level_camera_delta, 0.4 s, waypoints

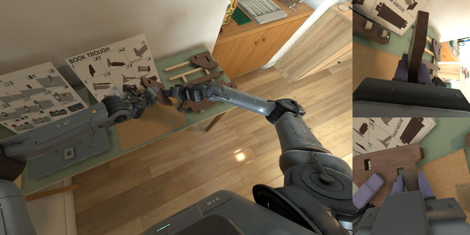R -66 592 375, -80 51 31, 59 76 25, 33. L -117 540 365, 21 58 79, 70 -65 30, 18. Base. Camera 703, 0 93 36, 100 0 0

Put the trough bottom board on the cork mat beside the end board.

R507495498500500500510 L500499500500500501482 B500500500
